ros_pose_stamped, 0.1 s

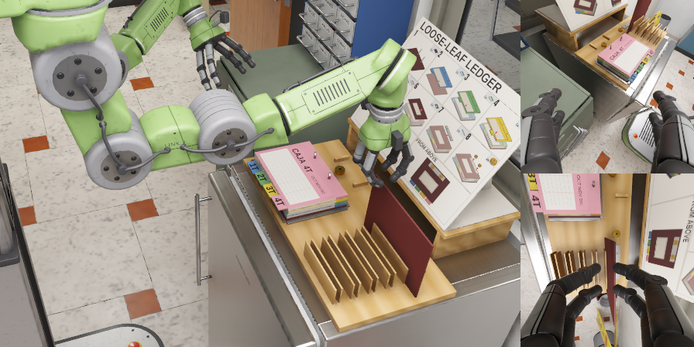R 632 -198 218, 15 0 -99, 99 0 15, 16, tips 19 -16 147, 18 16 146, -18 16 146, -18 -16 147. L 488 300 173, 35 -63 -69, -81 -58 12, 126, tips 18 74 147, 18 -74 147, -18 -74 147, -18 74 147. Base. Camera 27 -980 1015, 31 70 -65, 93 -36 5
right_pose: {position: {x: 0.6323, y: -0.1984, z: 0.2182}, orientation: {x: 0.705, y: 0.705, z: 0.053, w: 0.051}}
right_gripper: {position: 0.0158}
right_thumb: {thumb_x: 0.0186, thumb_y: -0.0160, thumb_z: 0.1468}
right_index: {index_x: 0.0184, index_y: 0.0158, index_z: 0.1464}
right_middle: {middle_x: -0.0184, middle_y: 0.0159, middle_z: 0.1464}
right_ring: {ring_x: -0.0184, ring_y: -0.0158, ring_z: 0.1465}
left_pose: {position: {x: 0.4883, y: 0.3001, z: 0.1730}, orientation: {x: 0.828, y: -0.400, z: 0.319, w: 0.229}}
left_gripper: {position: 0.1261}
left_thumb: {thumb_x: 0.0184, thumb_y: 0.0740, thumb_z: 0.1466}
left_index: {index_x: 0.0184, index_y: -0.0741, index_z: 0.1465}
left_middle: {middle_x: -0.0184, middle_y: -0.0741, middle_z: 0.1465}
left_ring: {ring_x: -0.0184, ring_y: 0.0741, ring_z: 0.1465}
base: {forward: 0.0000, left: 0.0000, turn_left: 0.000}

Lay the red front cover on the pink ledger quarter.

right_pose: {position: {x: 0.6479, y: -0.2368, z: 0.2161}, orientation: {x: 0.706, y: 0.707, z: 0.020, w: 0.019}}
right_gripper: {position: 0.0161}
right_thumb: {thumb_x: 0.0185, thumb_y: -0.0166, thumb_z: 0.1460}
right_index: {index_x: 0.0184, index_y: 0.0157, index_z: 0.1465}
right_middle: {middle_x: -0.0184, middle_y: 0.0157, middle_z: 0.1463}
right_ring: {ring_x: -0.0184, ring_y: -0.0157, ring_z: 0.1465}
left_pose: {position: {x: 0.4883, y: 0.3001, z: 0.1729}, orientation: {x: 0.828, y: -0.400, z: 0.319, w: 0.229}}
base: {forward: 0.0001, left: 0.0000, turn_left: 0.000}
